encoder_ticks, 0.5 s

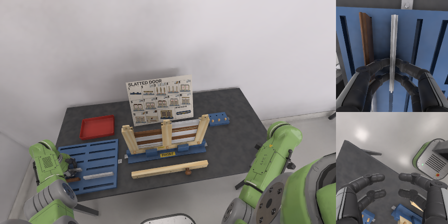R joints 46 -32 64 76 124 134 -42, 300 -462 919, -5 -11 -99, -58 82 -6, 25, tips 18 -20 131, 18 20 131, -18 20 130, -18 -20 131. L joints 35 12 33 31 153 90 -60, 465 468 758, 0 1 -100, 100 2 0, 4, tips 18 11 146, 18 -9 146, -18 -10 146, -18 10 146. Torso joints 789. Base. Head -9 52. Camera 107 -11 1630, 61 -9 -78, -15 -99 0
2569,1685,2774,2913,3458,3568,1569,25,18,-20,131,18,20,131,-18,20,130,-18,-20,131,2446,2188,2425,2395,3788,3076,1362,4,18,11,146,18,-9,146,-18,-10,146,-18,10,146,789,0,0,2048,1950,2635

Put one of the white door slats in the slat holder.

2568,1685,2774,2912,3458,3568,1569,25,18,-21,130,18,20,131,-18,19,131,-18,-20,131,2446,2189,2423,2395,3789,3073,1363,13,18,16,146,18,-15,147,-18,-16,147,-18,16,147,789,0,0,2048,1950,2635
